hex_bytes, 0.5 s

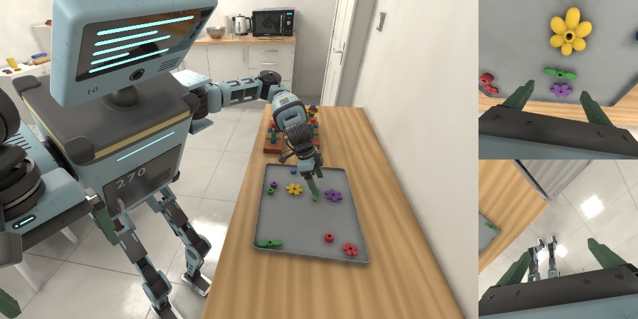R -239 284 171, 0 100 0, -64 0 -77, 110. L 256 585 652, 39 91 -18, 41 0 91, 89. Base. Camera 1429, -3 58 81, 100 5 0

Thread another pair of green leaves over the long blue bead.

8008008008008008000008A77FB9987DC7FF7B130E800800800
